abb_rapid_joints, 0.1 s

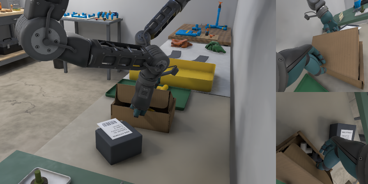R joints -14 19 -66 101 14 -85 120, 21 29 908, -59 51 -62, 23 -64 -74, 37, tips 17 21 125, 24 73 126, 6 73 125, -10 40 66. L joints -24 56 -87 104 -83 -54 119, -37 177 911, 4 -13 -99, -90 42 -9, 14, tips 15 -32 124, 23 -60 126, 6 -61 125, -10 -41 66. Torso joints 648. Base. Camera 492 -668 1330, -52 75 -40, 81 58 4
T_ROB_R: MoveAbsJ [-13.7,19.1,-65.8,101.1,13.7,-84.8,120.5], vmax, fine, tool0;
T_ROB_R: g_MoveTo 37.5;
T_ROB_R: Set_thumb [16.7,20.5,124.5];
T_ROB_R: Set_index [24.0,73.2,125.5];
T_ROB_R: Set_middle [5.9,72.9,124.9];
T_ROB_R: Set_ring [-10.2,40.4,65.8];
T_ROB_L: MoveAbsJ [-24.3,56.1,-87.2,104.5,-83.2,-53.7,118.8], vmax, fine, tool0;
T_ROB_L: g_MoveTo 13.6;
T_ROB_L: Set_thumb [15.3,-32.1,124.1];
T_ROB_L: Set_index [23.5,-60.0,125.8];
T_ROB_L: Set_middle [5.9,-61.3,124.9];
T_ROB_L: Set_ring [-10.0,-40.6,65.9];
Set_torso [648.2];
Set_base [0.0,0.0,0.0];

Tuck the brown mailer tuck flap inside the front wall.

T_ROB_R: MoveAbsJ [-12.8,18.7,-66.7,99.2,13.0,-84.7,121.5], vmax, fine, tool0;
T_ROB_R: g_MoveTo 42.7;
T_ROB_R: Set_thumb [17.6,14.8,124.5];
T_ROB_R: Set_index [24.1,73.3,125.4];
T_ROB_R: Set_middle [5.9,73.3,124.9];
T_ROB_R: Set_ring [-10.3,40.5,65.1];
T_ROB_L: MoveAbsJ [-24.0,54.8,-86.9,103.5,-82.7,-53.3,118.5], vmax, fine, tool0;
T_ROB_L: g_MoveTo 21.1;
T_ROB_L: Set_thumb [15.2,-32.8,124.2];
T_ROB_L: Set_index [26.5,-74.9,128.6];
T_ROB_L: Set_middle [5.8,-61.4,124.9];
T_ROB_L: Set_ring [-10.0,-40.6,66.0];
Set_base [0.0,-0.1,0.0];
